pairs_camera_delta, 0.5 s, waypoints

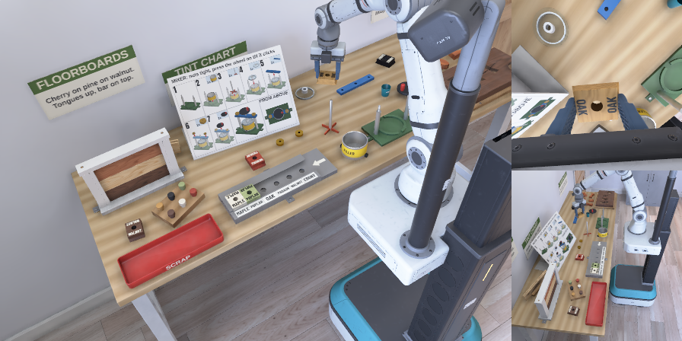R 251 -335 1529, 11 66 74, 96 12 -25, 57. Base. Camera 1119, -10 -67 -73

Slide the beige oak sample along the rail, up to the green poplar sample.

position x=-21 y=+91 z=-83 rotation rx=+1.6 ry=+12.6 rz=+13.8 grip=-10 | base forward=+0 left=+0 turn_left=+0.0
